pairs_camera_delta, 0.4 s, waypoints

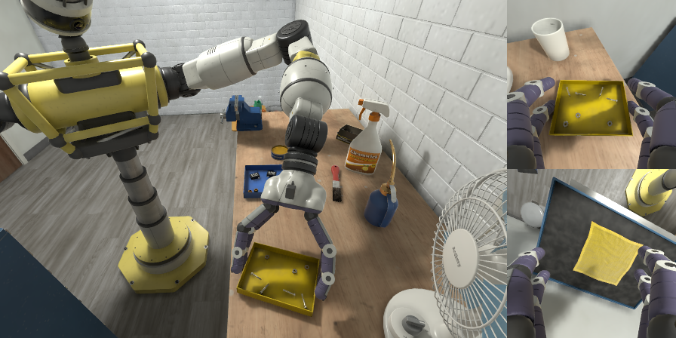R -1103 98 361, 3 79 61, 89 -30 34, 202, tips 29 -117 235, 29 116 235, -29 116 235, -29 -116 235. L 59 239 555, -21 97 -14, -95 -17 27, 161, tips 29 93 235, 29 -94 235, -29 -97 236, -29 97 236. Camera 573, -3 -79 -61

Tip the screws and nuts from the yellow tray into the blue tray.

R: position x=+0 y=+0 z=+0 | L: position x=-1 y=-23 z=-11 rotation rx=+0.0 ry=-0.3 rz=-0.2 grip=-1 thumb thumb_x=+0 thumb_y=+0 thumb_z=+0 index index_x=+0 index_y=+0 index_z=+0 middle middle_x=+0 middle_y=+13 middle_z=+2 ring ring_x=+0 ring_y=-16 ring_z=+3
